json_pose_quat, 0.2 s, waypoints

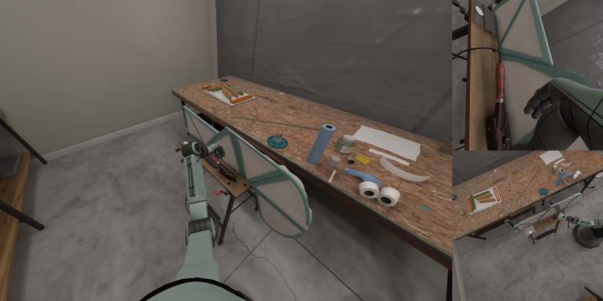R 700 -343 905, -22 -42 -88, 78 -62 10, 60, tips 19 17 149, 27 95 150, 5 97 150, -16 97 145. Base. Head -31 40. Camera 103 -44 1558, 65 -39 -65, -52 -86 0
{"arm": {"position": [0.700, -0.343, 0.905], "rotation": [0.147, 0.880, 0.410, -0.191], "gripper": 0.060, "thumb": [0.019, 0.017, 0.149], "index": [0.027, 0.095, 0.150], "middle": [0.005, 0.097, 0.150], "ring": [-0.016, 0.097, 0.145]}, "base": [0.000, 0.000, 0.000], "head": [-0.542, 0.704]}

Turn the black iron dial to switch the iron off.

{"arm": {"position": [0.697, -0.339, 0.899], "rotation": [0.156, 0.869, 0.420, -0.210], "index": [0.027, 0.096, 0.150], "middle": [0.005, 0.096, 0.150]}, "head": [-0.543, 0.704]}
